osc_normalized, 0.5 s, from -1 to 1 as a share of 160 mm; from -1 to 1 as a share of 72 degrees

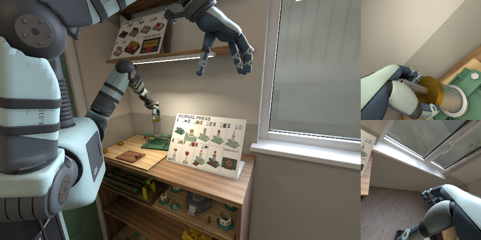R 473 -208 511, 0 0 -100, 100 0 0, 81, tips 13 -10 103, 18 89 104, 3 90 105, -11 90 102. L 380 578 213, 0 -1 -100, -54 -84 1, 50, tips 14 -7 105, 20 -71 105, 4 -70 105, -8 -34 51. Base. Camera 297 -560 507, 21 94 -26, 97 -23 -5

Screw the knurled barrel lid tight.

[-0.002, 0.007, 0.001, 0.000, 0.000, 0.000, -1.00, 0.000, 0.000, 0.000, 0.000, 0.000, 0.000, 0.000, 0.000, 0.000, 0.000, 0.000, 0.000, -0.001, 0.009, -0.011, -0.003, -0.003, -0.268, 0.14, -0.013, -0.001, -0.005, 0.000, 0.000, 0.000, 0.002, -0.005, 0.006, 0.000, -0.008, -0.017, 0.000, 0.000, 0.000]
